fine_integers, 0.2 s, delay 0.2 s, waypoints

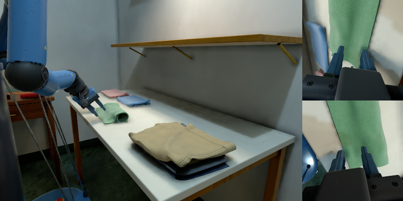R 305 -20 55, 59 13 -80, 80 -17 57, 37. L 331 137 45, 72 -13 -68, -67 13 -73, 38. Base. Camera 16 -956 350, 52 82 -25, 84 -54 0
30452,-2022,5489,20447,17890,7989,3717,33082,13738,4546,-15842,19129,-8313,3766,0,0,0

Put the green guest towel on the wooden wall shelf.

30782,-2069,7101,20763,17972,7349,5217,33455,13738,6471,-16792,20102,-7043,5265,66,4,0
